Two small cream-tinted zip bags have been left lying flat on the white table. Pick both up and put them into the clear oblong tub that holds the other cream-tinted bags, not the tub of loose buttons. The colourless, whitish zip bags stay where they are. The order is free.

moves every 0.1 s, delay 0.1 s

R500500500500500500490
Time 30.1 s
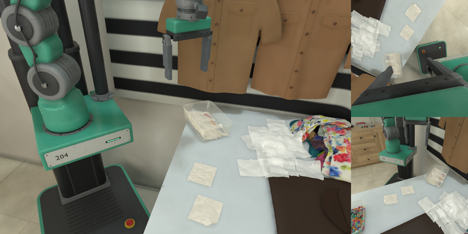C533 R509571414500600500414500449110e416501421

R501503495
R502509487500499500500
R504517477500497500500
R507523469500493500500
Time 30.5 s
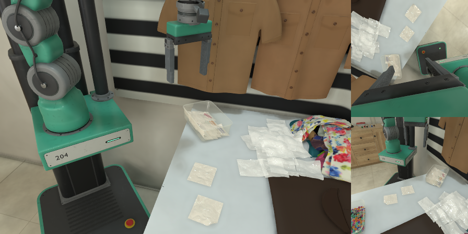C533 R509573412500600500414500448101e417501420

R508527463500490500500
R508530460500488500500
R508532459499488499500
R509532459499488499500
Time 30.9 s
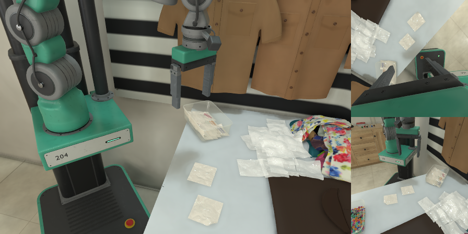C533 R513586396499600501423500436100e423502418

R509533459499488500500
R508534459499488500500
R508534460499488499500
R508534461499488499500
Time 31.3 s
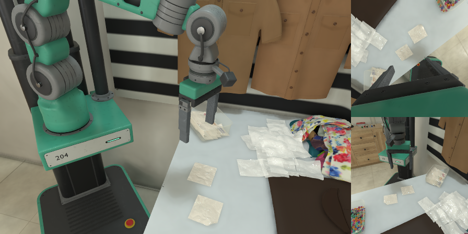C533 R516599379499600501435500424100e432506412

R509535462499488499500
R509536463499488499500
R507536464499488499500
R507535467499489500500
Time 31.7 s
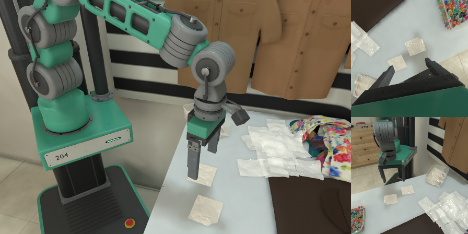C533 R520614363500600501450501414100e442511404

R506530473499491500500
R505523480499493499500
R503513488499495499500
R501506495
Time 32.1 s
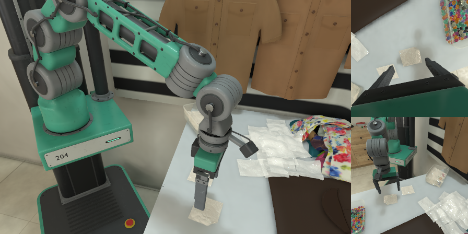C533 R522625353500600501461501408100e449518397

hold
hold
R500501500
R501509498
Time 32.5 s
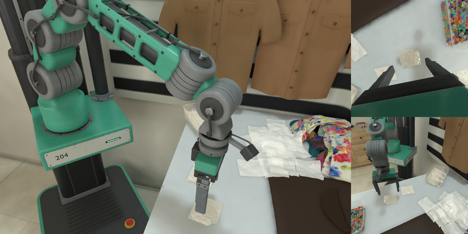C533 R522626352500600500462500408100e450519396

R501518497
R500527497
R500531497
R500530498
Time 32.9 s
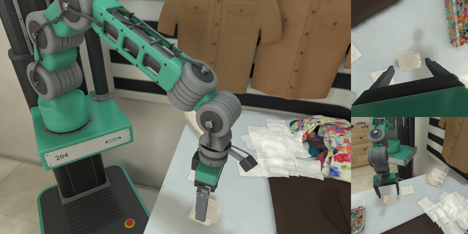C533 R522635351500600500462500408100e452522395

R500524499
R500516500
R500511500
hold
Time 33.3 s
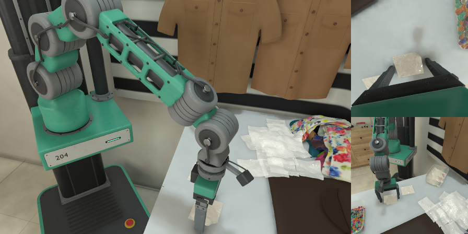C533 R522643351500600500462500408100e455526392

hold
R501504500500500500460
R501502500500500500460
R501502500500500500460
R500502500500500500460
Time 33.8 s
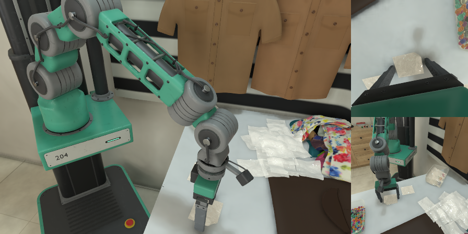C533 R523643351500600500462500408092e455526393

R499502500500500500460
R500502501500500500460
R500502501500500500490
R500501500500500500490
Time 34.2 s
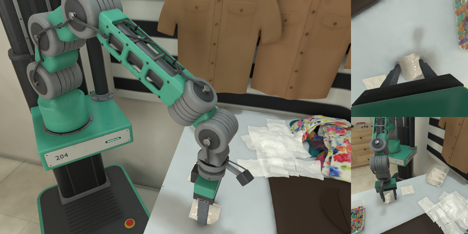C533 R523643351500600500462500408061e455526392

R499502501500500500490
R500502500500500500460
R500502500500500500490
R500502500500500500490
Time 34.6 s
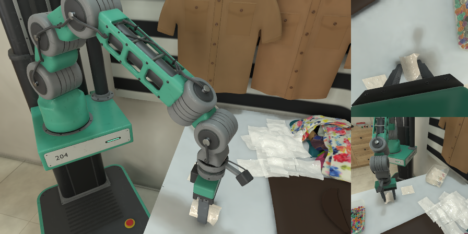C533 R522643351500600500461500408046e455526392

R500502500500500500490
R499502499500500500490
R500502500500500500490
R500500499500500500490
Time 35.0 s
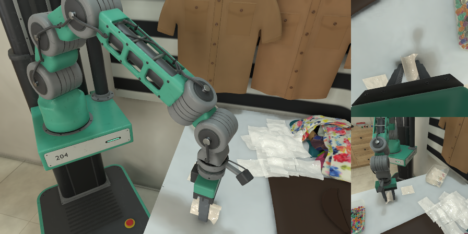C533 R522643351500600500462500408039e455526393

R501495499500500500490
R501487500500500500490
R501475502500500500490
R500467505500500500490
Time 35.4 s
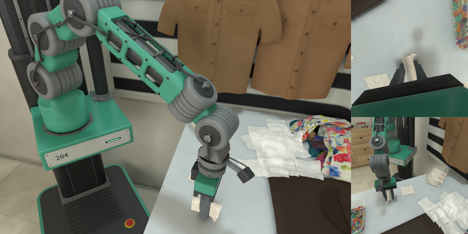C533 R523641351500600500462500408030e454525393

R501462511500500500490
R501463518500500500491
R502469521500500500491
R502478521501500501494
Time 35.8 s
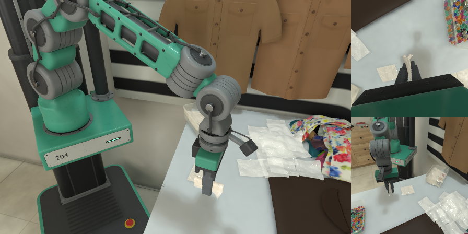C533 R523624356501600499462500408008e450518398

R501489513501500501500
hold
R499500500500500500495
R500500500500500500495
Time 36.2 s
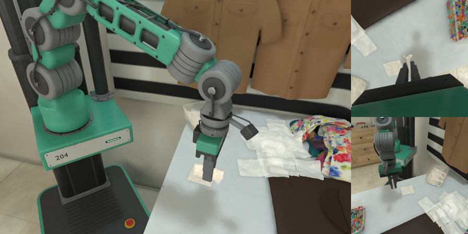C533 R523620361500600500461500408010e447516401

R500500500
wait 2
R500500500
hold
R500500502
R501499511501498500500
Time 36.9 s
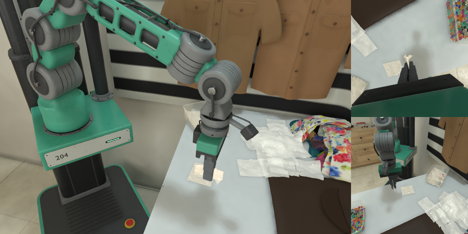C533 R523620361500600500461500408002e447516401

R502498523501495500500
R504497536501493499500
R505496547501491499500
R505496553501490499500
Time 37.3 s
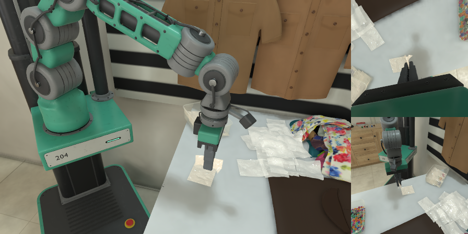C533 R524620372501600501468501405002e446514404

R506496556502489500500
R506496557502489500500
R506496556502489499500
R505496557502489499500
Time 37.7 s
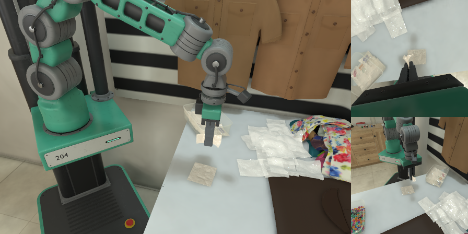C533 R526618392501600502482502402002e444511412

R505496556502489499500
R506496556502489499500
R506496557502489499500
R506498557502489500500
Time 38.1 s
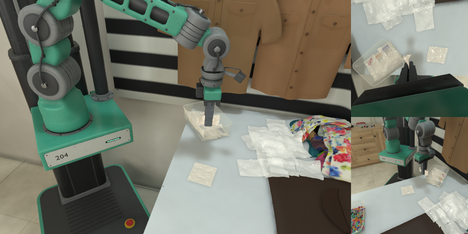C533 R529616419502600504499504400002e442510418

R505504555502490500500
R505516550502493499500
R504528543
R504535529501499500500
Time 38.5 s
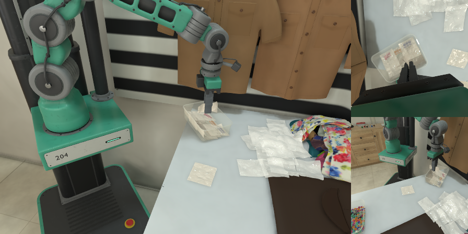C533 R530620441502600506511506401002e445512424

R503537517
R501531506
R500521502
R500510500
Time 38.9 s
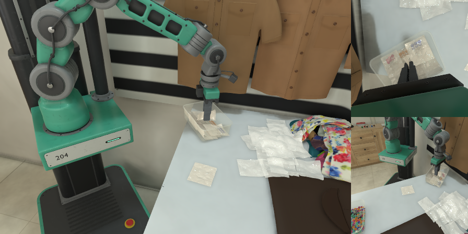C533 R531632447501600506512506401002e452517428

hold
hold
hold
hold
hold
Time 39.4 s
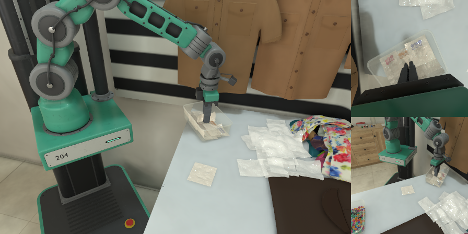C533 R531635447502600507512506401002e453517428

hold
hold
hold
R500500500500500500540
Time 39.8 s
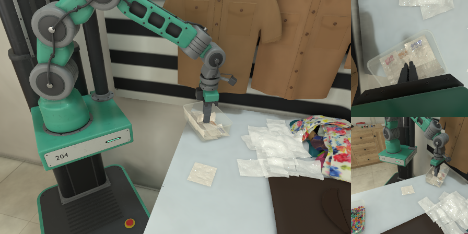C533 R531635447502600507512506401002e453517428

R500499500500500500540
R500497500500500500540
R500496500500500500540
R500497500500500500540
R500497500500500500540
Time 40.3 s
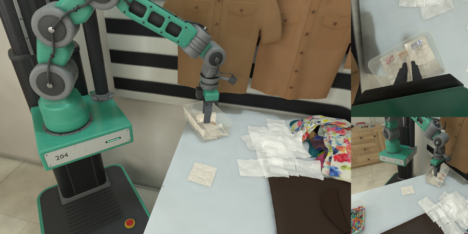C533 R531634447502600507512506401015e452517428

R500497500500500500537
R500496500
R500496500
R500497500
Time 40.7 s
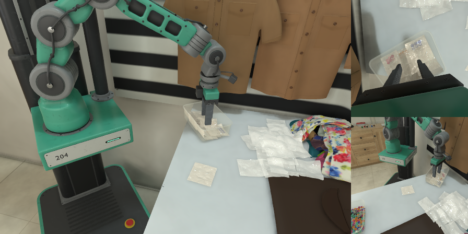C533 R531633447502600507512506401055e452517428

hold
hold
hold
R500498499
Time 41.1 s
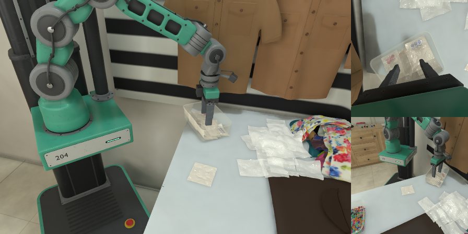C533 R531632447502600507512506401065e452517428

R500490498
R499480496
R498471488
R496468477
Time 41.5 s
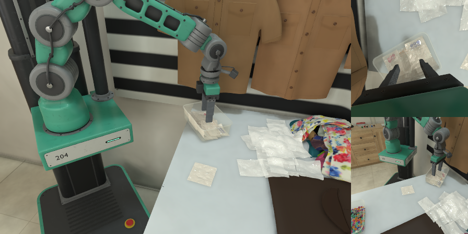C533 R531628447502600507512506401065e450515427

R495475463500504500500
R493485454499509501500
R492497449498512502500
R493504448498513502500
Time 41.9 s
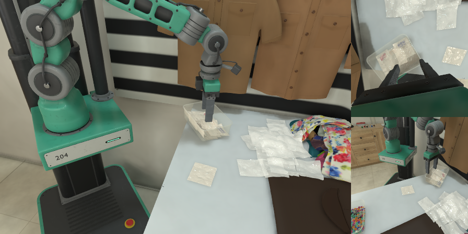C533 R529618430502600506504506400065e444511422

R492508447498514501500
R492509448498514501500
R492509448497513501500
R492510449497513501500
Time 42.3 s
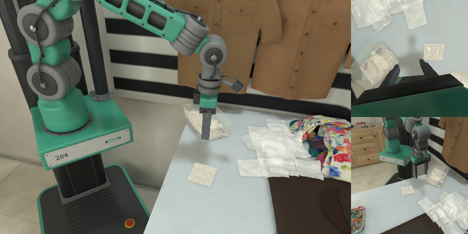C533 R526621408501600504484504401065e443511417

R493509451498513501500
R493508455498511501500
R495507464498509501500
R496505475498506500500
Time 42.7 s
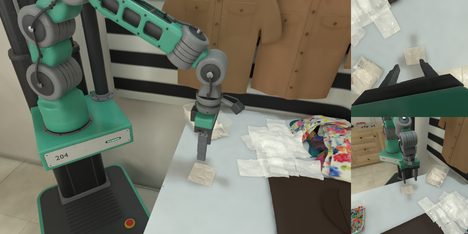C533 R523625389500600501468501405065e444512411

R498502487499503500500
hold
hold
R500500500
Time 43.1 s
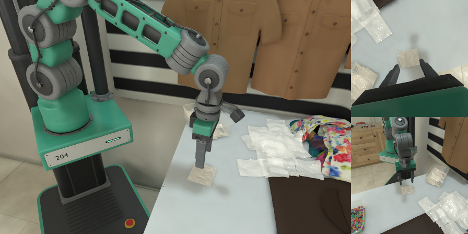C533 R522625384500600501464500407065e445513409

R500502500499500500535
R500509500
R500518500
R501528500
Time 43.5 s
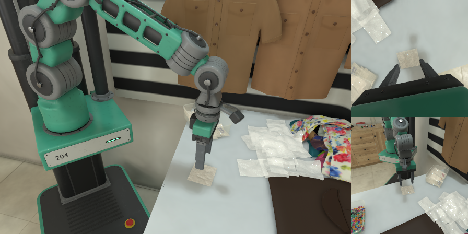C533 R522628384500600500464500407065e445513409

R501532500
R500530500
R500523499
R500516500
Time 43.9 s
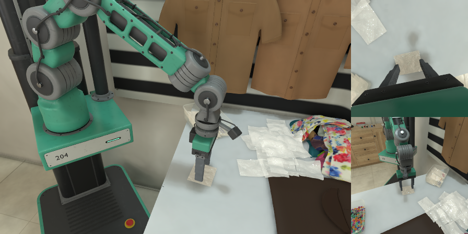C533 R523639384500600500464500407065e450517408

R500510500
R500505500
hold
hold
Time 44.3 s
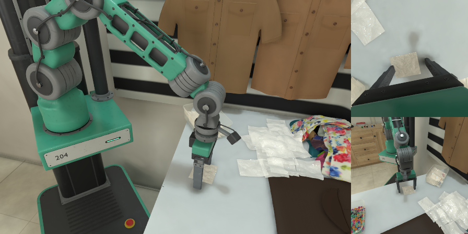C533 R523643384501600500464500407100e452519407

hold
R498503501499500501460
R498502501499500501460
R499501500499500501460
R499501500
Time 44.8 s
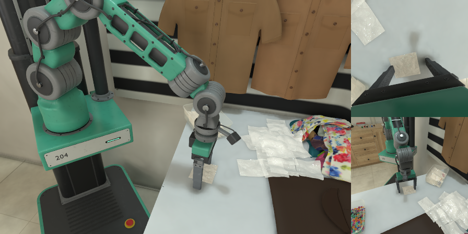C533 R523643384501600501464501407100e452519407

hold
R499502500500500500460
R499502500500500500460
R499502500499500501460
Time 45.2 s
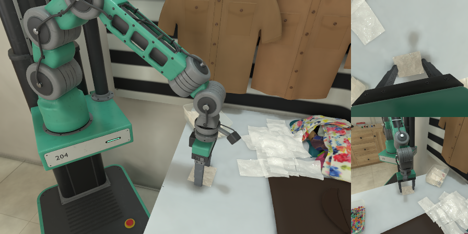C533 R523643384500600500464501407073e452519407

R499502500499500501490
R499502500500500500490
R499502499500500500490
R499502500499500501490
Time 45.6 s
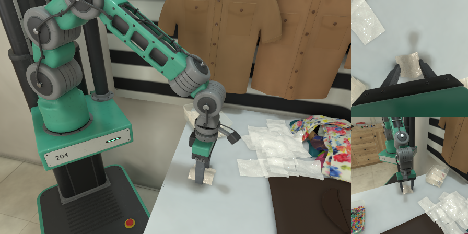C533 R523643384500600500464501407060e452519407

hold
R499502500500500500490
R499502499500500500490
R499501499500500500490
